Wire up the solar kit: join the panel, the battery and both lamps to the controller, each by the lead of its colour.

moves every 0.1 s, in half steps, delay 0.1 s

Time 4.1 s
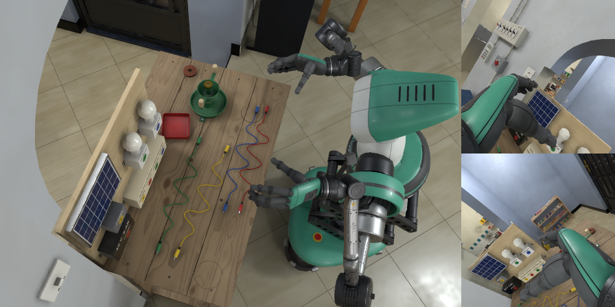C564 R556750437427516434433502575096t515488623i521606624m504606625r487607622l472604602e611789519 L535727347414513548550533580096t515512623i521394624m504394625r487393622l472396602e604790285

hold
Rm500498500
Ri498500500m500481499r500489501l500498501
Ri496500500m500456485r500458494l502476507
Ri495500500m502445462r502437467l506446496
Rm502460457r503450448l507440468
Ri498500500m502483470l505463455
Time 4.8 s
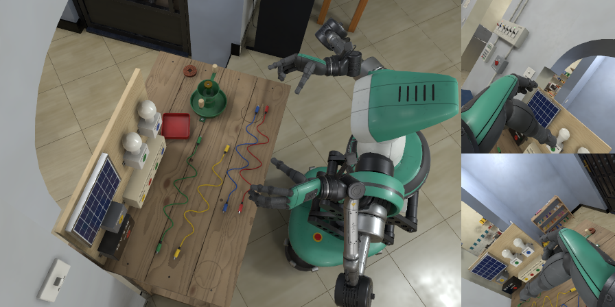C564 R556750437427516434433502575075t515488623i517605624m505552599r489549602l476561605e611789519 L535727347414513548550533580096t515512623i521394624m504394625r487393622l472396602e604790285

Rl501489465
Rm500499494l500500486
Ri500499500m500500495r500501495l500501494
R493510496502498499500t500506501i500494501
R482524488507496498500t500511501i500489501
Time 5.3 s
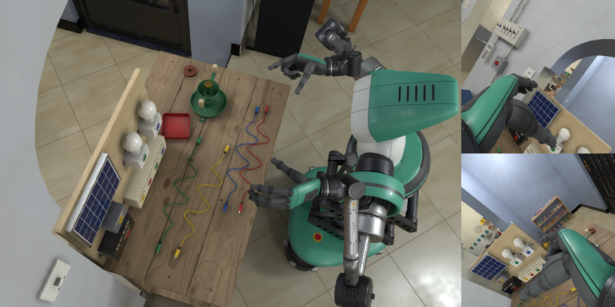C564 R556750437427516434433502574071t515488623i515604624m506543575r490540568l478539561e611789519 L535727347414513548550533580096t515512623i521394624m504394625r487393622l472396602e604790285

R464546477512492493500t500512501i500486498 L500500500
R446566467517488490500t500511499i500486492
R434584459520484486500t500511493i500486485
R428594456522484487500t500513485i500489486
R427596454524484485500t500510484i501490491
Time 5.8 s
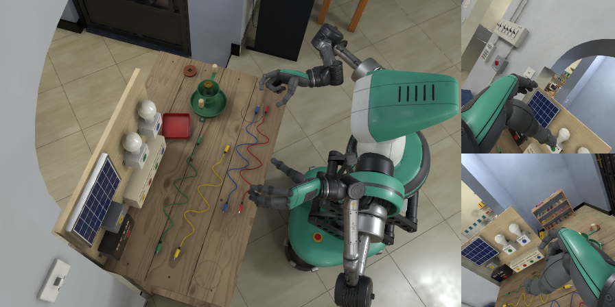C564 R544767429436531430426498567039t515508621i516580613m506543574r490540566l479539560e608794517 L535727346414513548550533580096t515512623i521394624m504394625r487393622l472396602e604790285

R425598453524484485500t501509489i502490497
R423598453524482485500t501511495i501494499
R423598451524482485500t501510499i500495500
R425598451524482485500t500503500i500497500
R425598451524484485500
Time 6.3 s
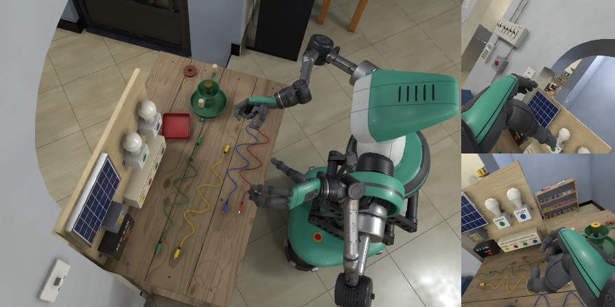C564 R525793416452554431416495554017t517524607i517569608m506543574r490540566l479539560e601801510 L535727347413513548550533580096t515512623i521394624m504394625r487393622l472396602e604790285

R423598451524484487500t500499500
R423596451526482488500t501503500i500499500
R423598451526482486500t501504500
R423598451524484485500t500501499i500497499r500500499l500500499
R427594452522484487500t500503498i501495498m500500498r500500497l500500498
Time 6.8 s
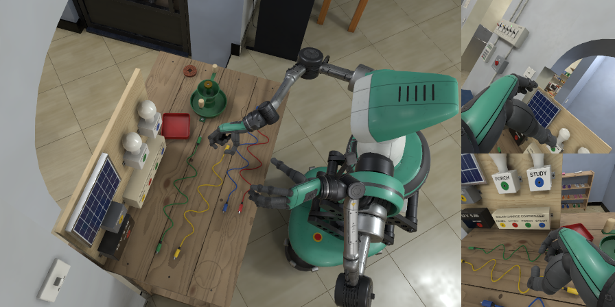C564 R506820404471574439408497539014t517526607i517567608m506543574r490540566l479539560e591803495 L535727347413513548550533580096t515512623i521394624m504394625r487393622l472396602e604790285

R433586455521486489500t500500499i500499499m500501500r499500500l501500500
R445570464519488490500t500501501i500502501m500500501r500500501
R459550474514492493500t500500501l500500501
R477528486507496496500 L502498500
R491510494
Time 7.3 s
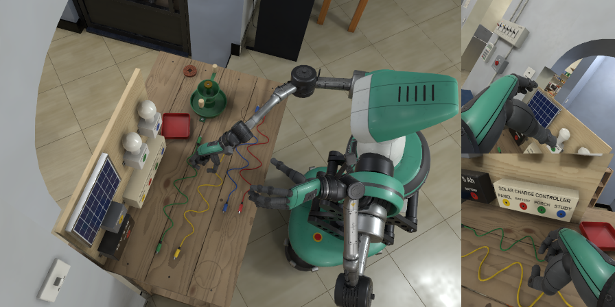C564 R492839395485585449404500528012t517527607i518566608m506543574r490540566l479539560e584804475 L535727346413513548550533580096t515512623i521394624m504394625r487393622l472396602e604790285

hold
hold
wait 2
B500501500
B501507500
B504517499
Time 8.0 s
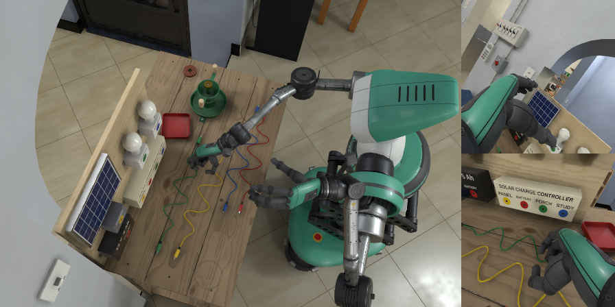C564 R492839394486585449404500528012t517527606i518567608m506543574r490540566l478539560e584804472 L535727346414513548550534580096t515512623i521394624m504394625r487393622l472396602e604790285

B506530499
B508542498
B510551498
B512557498
B513562498
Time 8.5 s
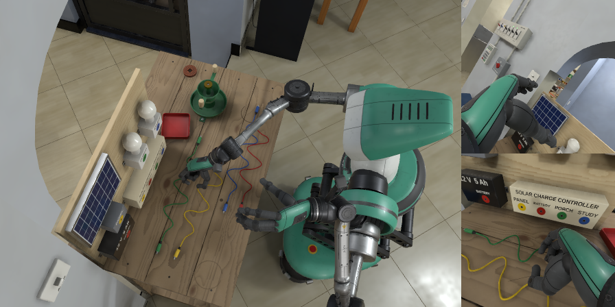C564 R483839377485585449404500529012t517527606i518567608m506543574r490540566l478539560e577804458 L526727329414513549550533580096t515512623i521394624m504394625r487393622l472396602e596790270

B513564497
B512563497
B512560498
B511555498
B510548498
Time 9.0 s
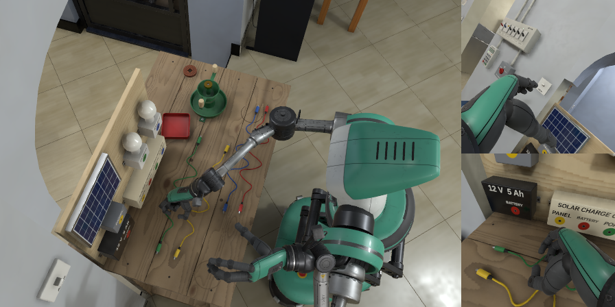C564 R468839349485585449404500529012t517527606i518567608m506543574r490540566l478539560e562804429 L511727300414513550551533579096t515512623i521394624m504394625r487393622l472396602e580790241

B507538499
B505527499
B503515500
hold
hold
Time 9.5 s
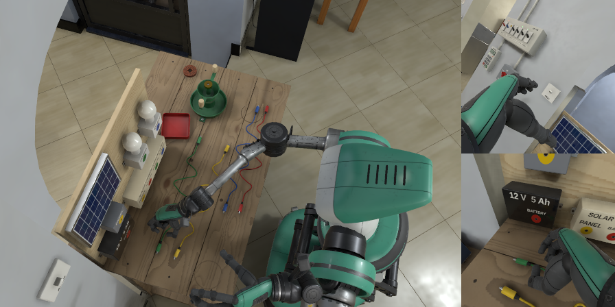C564 R461839336485585450405500530012t517527606i518567608m506543574r490540566l478539560e554804413 L503727287414513550551533579096t515512623i521394624m504394625r487393622l472396602e571790225

hold
hold
hold
hold
hold
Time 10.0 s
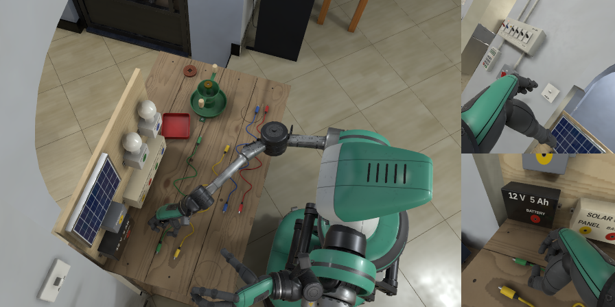C564 R461839336485585449405500530012t517527606i518567608m506543574r490540566l478539560e554804413 L504727288414513550551533579096t515512623i521394624m504394625r487393622l472396602e571790225

hold
hold
hold
R495510488e497494487
R489520479500498500500e494490472
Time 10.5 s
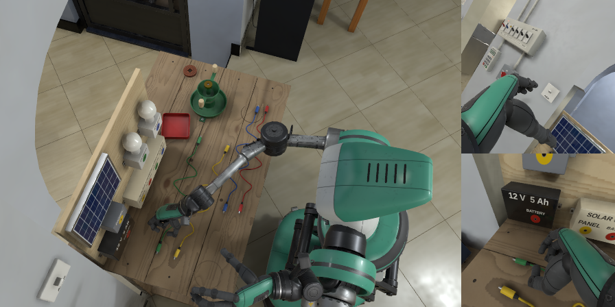C564 R461839336485585449405500530012t517527606i518567608m506543574r490540566l478539560e554804413 L504727288414513550551533579096t515512623i521394624m504394625r487393622l472396602e571790225

R481532469e494498455
R480538464
R485542470
R490538483500498502500
R495532495
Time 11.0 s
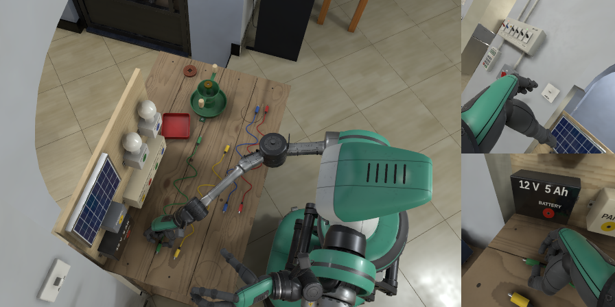C564 R457848329485585449404501529012t517527606i518567608m506543574r490540566l478539560e553805402 L504727288414513550551533579096t515512623i521394624m504394625r487393622l472396602e571790225

R500528498
R502516500
hold
hold
hold
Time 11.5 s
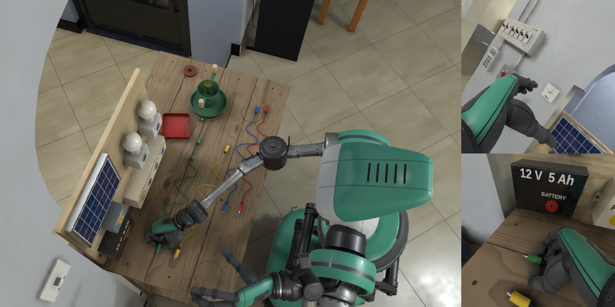C564 R456853328485585449404500528012t518528606i518567608m506543574r490540566l478539560e554807400 L504727288414513550551533579096t515512623i521394624m504394625r487393622l472396602e571790225

Rt500502500i500497500
Rt500505500i500495500
Ri500495500
Ri501495500
Ri501495500
Rt500501500i501495500
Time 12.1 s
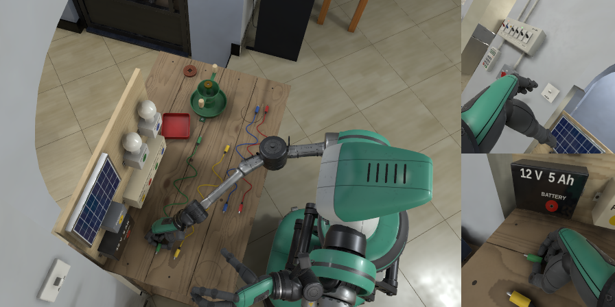C564 R456853328485585449404500528004t518532606i518561608m506543574r490540566l478539560e554807400 L504727288414513550551533579096t515512623i521394624m504394625r487393622l472396602e571790225

Rt500502500i500495500
Rt500499500i500499500
Rt500503499i500496498m500500499r500500499l501500499
Rt500507497i501493496m500500497r500500497l501500497
Rt500508497i501492496
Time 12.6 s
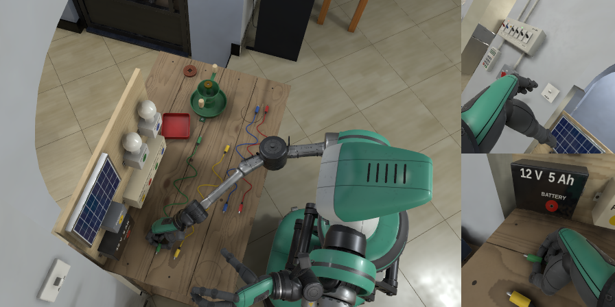C564 R456853328485585449404500528002t518533606i519557608m506543574r490540566l479539559e554807400 L504727288414513550551533579096t515512623i521394624m504394625r487393622l472396602e571790225

Rt500508497m500500497r500500497l501500497
Rm500500497r500500497l501500497
Rm500500497r500500497
Rm500500497r500500497l500500498
R500498502m500500497r500500497l500500498
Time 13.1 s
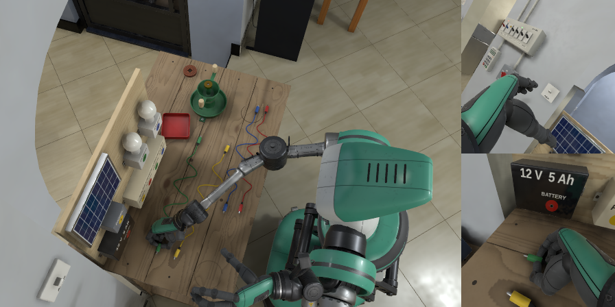C564 R457853328485585449404500528001t518534606i519557608m506543569r490540561l480539554e554807400 L504727288414513550551533579096t515512623i521394624m504394625r487393622l472396602e571790225

R501482506
R501462513500502500500t500506497i501493497m500500497r500501498l500501498
R507442524497510497500t501503498i501496498m500500497
R513434538491520494500t501502499m500501498
R518438552486532490500t501503499r499502500l500501500e502462558
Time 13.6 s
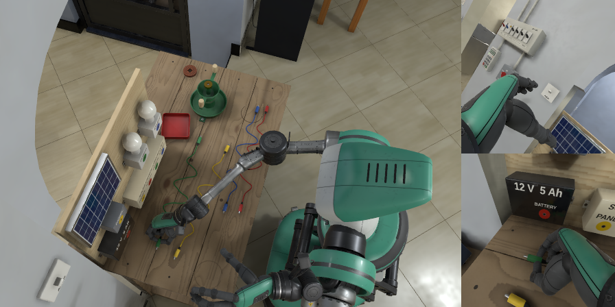C564 R457845332484584448405502532001t518534606i519557608m506543564r491540557l479540552e553804404 L504727288414513550551533579096t515512623i521394624m504394625r487393622l472396602e571790225

R520450560480542487500t500504498i501495497e505464557
R522458563479546485500t500505498i501494497r499501499l500501500e508472553
R521462565479546485500t500506497m500501499r500501499l500501499
R522466563479546485500t501507497i501493496
R520468562477546486500i501492496r500501499
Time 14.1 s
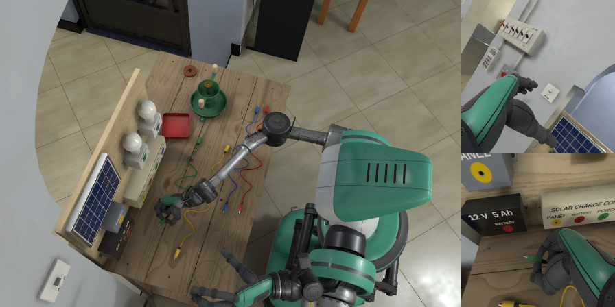C564 R462833347472577443425519563001t517534606i519557608m506545563r490542557l478542551e555797418 L504727288414513550551533579096t515512623i521394624m504394625r487393622l472396602e571790225

R522476563479546487500
R522482563479546485500
R522490563479548485500
R520498562479548485500
R520506562479546485500
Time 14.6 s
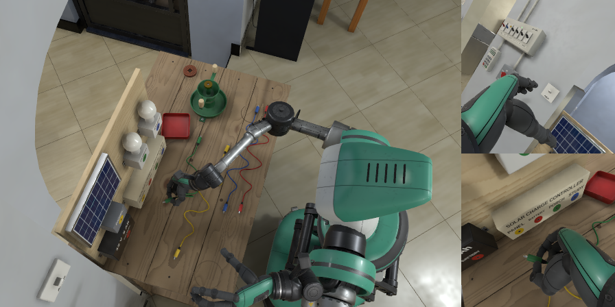C564 R467827363456570444460541582001t518534606i519556608m506545563r490543556l478542551e558796428 L504727288414513550551533579096t515512623i521394624m504394625r487393622l472396602e571790225

R520512560479546485500
R522518561479546485500
R522522563479546487500i501493496
R520524560479546487500t501504498i501496498
R515526559479544485500t501503498i501497498
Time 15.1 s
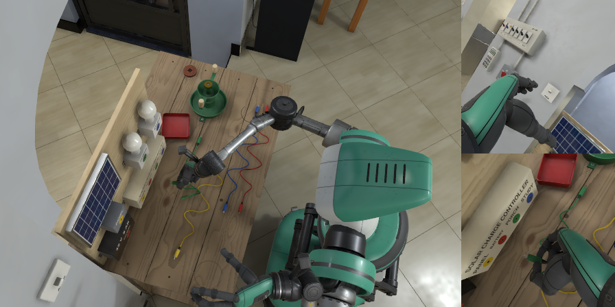C564 R472831380443566452501559581002t518534606i518556608m506545563r490543556l478542551e561799436 L504727288414513550551533579096t515512623i521394624m504394625r487393622l472396602e571790225

R491526555482536488500m500499501r500500501l500500501
R466526549488526491500t500503499m500499502
R453522532495514497500l501499501
R459514517i501495498l501499501
R476506507t500504498i501495497
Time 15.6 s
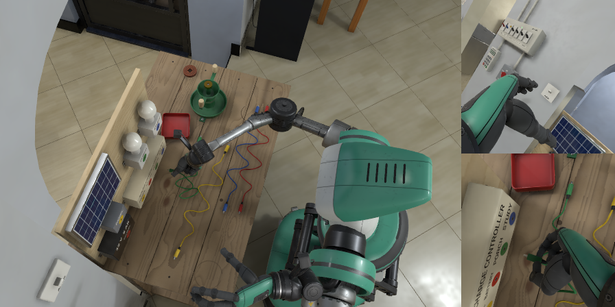C564 R466838392437566459524567570002t518534606i519557608m506544565r490543557l478541552e562802436 L504727288414513550551533579096t515512623i521394624m504394625r487393622l472396602e571790225

Rt500503498m500501499
R500498502500500500500i500496498
Rt500503499m501500500
Rm500499501
Rr500499500
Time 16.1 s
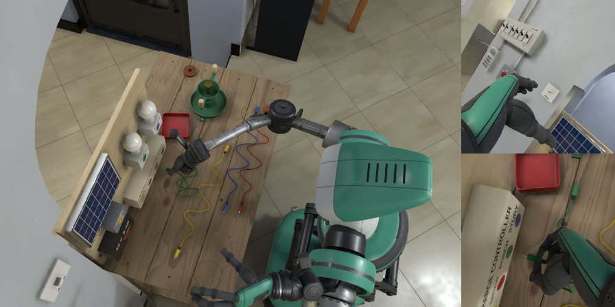C564 R464838393437566459524567570002t518534606i518557608m507545564r490543557l479541552e561801434 L504727288414513550551533579096t515512623i521394624m504394625r487393622l472396602e571790225

hold
R496498501501500502500
R485496505502498507500
R478496507502498507500
R477498509502498507500
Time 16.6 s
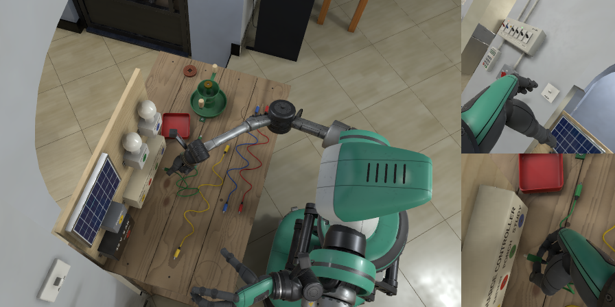C564 R462838393436565459522567571002t518534606i518557608m506544565r490542558l479541552e561801433 L504727288414513550551533579096t515512623i521394624m504394625r487393622l472396602e571790225

R480498506
R484500506
R485498505
R486500505
R491500504
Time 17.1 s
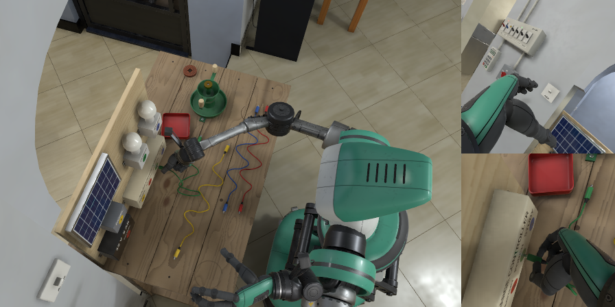C564 R457837395435564459520567572002t518534606i518557608m506544565r490542558l479541552e559801431 L504727288414513550551533579096t515512623i521394624m504394625r487393622l472396602e571790225

R495500503
Rt501504498i501495497
Rm500501499r500501499l500501499
R498500501t501505498i501494497
Rt502512494i503488493m500501500r499500500l500500501
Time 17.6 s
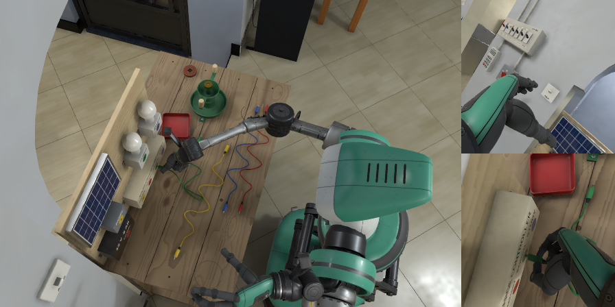C564 R456837395435564459520567572001t517534606i518557608m506545564r490542557l478541552e559800430 L504727288414513550551533579096t515512623i521394624m504394625r487393622l472396602e571790225

R498498500500502500500t504521487i505480486m500500501r500500501
R494498501t505528480i507474478l501500500
R491498502m500500499r500500499l500500499
R489498503
R486498505i507473477r500501498
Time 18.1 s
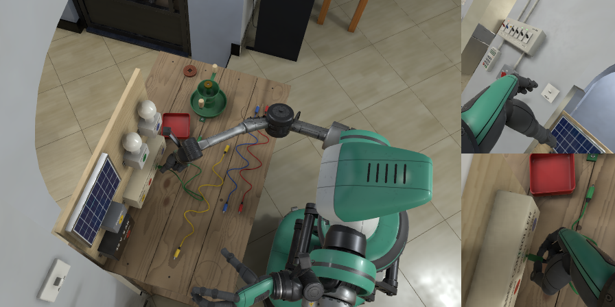C564 R456837395434564460521567572000t517536605i518558608m506545564r490542557l478541552e558800429 L504727288414513550551533579096t515512623i521394624m504394625r487393622l472396602e571790225

R485498505i507472477m500500499
R482498506
R480498507
R479496509
R482498506
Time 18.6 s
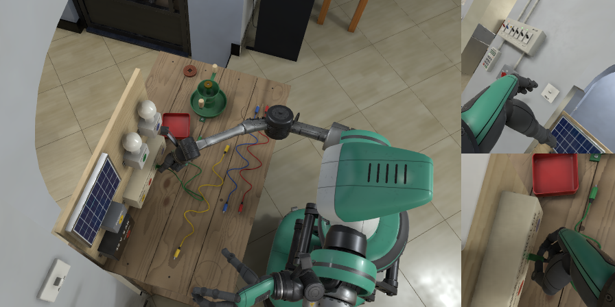C564 R454837395435564460521567571000t516537605i518558608m506545563r490543556l478541551e558800427 L504727288414513550551534579096t515512623i521394624m504394625r487393622l472396602e571790225

hold
hold
hold
R491498504t506524483i507473479l500501499
R495498503t505521487i505476483m500500499r499500499
R500498500t505517490i505479487m500501498r499501498l500501499
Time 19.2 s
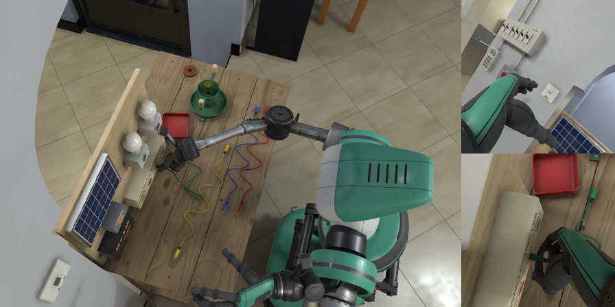C564 R453837395434564460521567571000t515537605i518558608m506545563r490543556l478542551e557800426 L504727288414513550551534579096t515512623i521394624m504394625r487393622l472396602e571790225

R502498499t504513493i504483490m500501498l500501499
R505498497t503509495i503487493
R505496495t502505498i502491496
Rt501504498i501493497m500500501l501499500
Rt500504498i501494497m500499501r500500501
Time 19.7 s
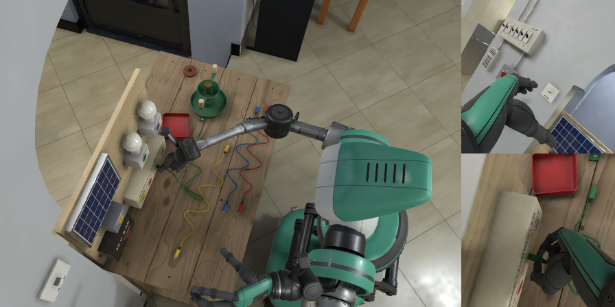C564 R454837395434564460521567572001t517535606i519558609m506546561r489544554l477543550e558800428 L503727288414513550551533579096t515512623i521394624m504394625r487393622l472396602e571790225

Rt500503498r500499501l501499501
Ri501495498m500499502r500499502
Rt500502499i501496498
Rt500501500i500499500m500501500r500501500
R500498498t500499500i500501500m500501499r500501499l500500499
hold
Rt500498500i500501500r500500499
Rt500497500i500502499
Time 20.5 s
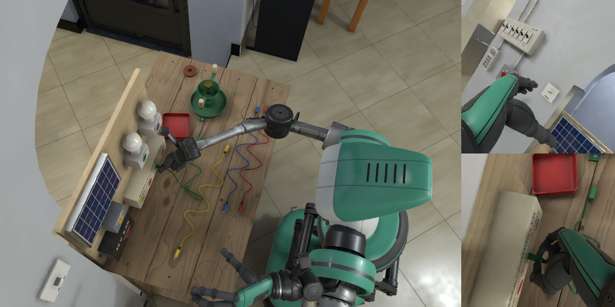C564 R454837395434564460521567572004t517534606i518560609m506546562r490544555l478542550e558800428 L504727288414513550551533579096t515512623i521394624m504394625r487393622l472396602e571790225

Rt500494500i499506499m500499501r500499501l500500501
Ri499508499m500498506r500497503l501498505
Ri499506499m500498507r500498504
Ri500502500m500498508r500498507l501498506
Ri500499500m500500506
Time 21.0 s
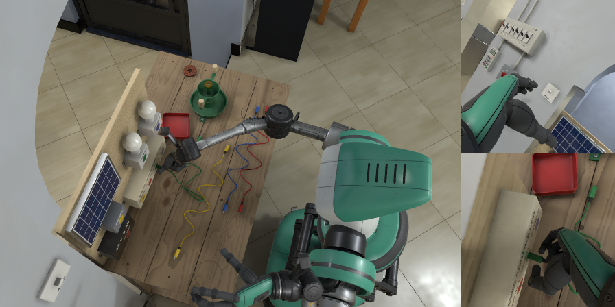C564 R454837395434564460520567572013t517528606i517568608m506543568r490541559l478540554e558800428 L504727288414513550551533579096t515512623i521394624m504394625r487393622l472396602e571790225

Rr500500504l501500504
R504496501m500501502r500500502l501500502
R517488506r500500502l501500502
R535476510m500500501r500500502l500500501
R555460509
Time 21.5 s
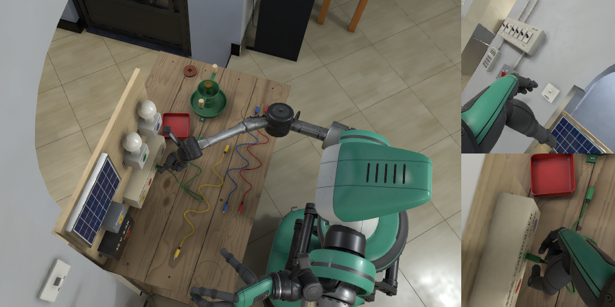C564 R456836395434564460521567572012t517528606i517567608m506544573r490540565l479539559e559800429 L504727288414513550551533579096t515512623i521394624m504394625r487393622l472396602e571790225

R568450500500498500500
R572450476505486503500
R566460448513472505500
R543480432520462509500
R520496427524456510500
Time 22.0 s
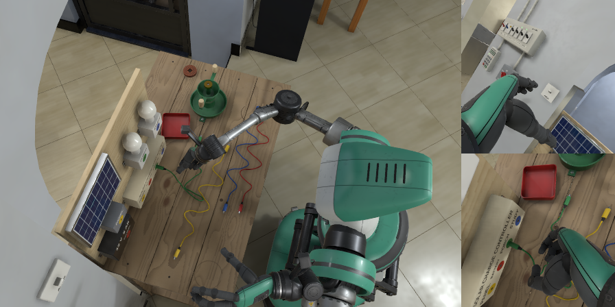C564 R473825390437564456509563577012t517527606i517567608m506543574r490541566l478539560e565797441 L504727288414513550551534579096t515512623i521394624m504394625r487393622l472396602e571790225

R507504428524452512500
R507506428524452512500
R507506430524454512500
R507504428524452512500
R507506430524452512500
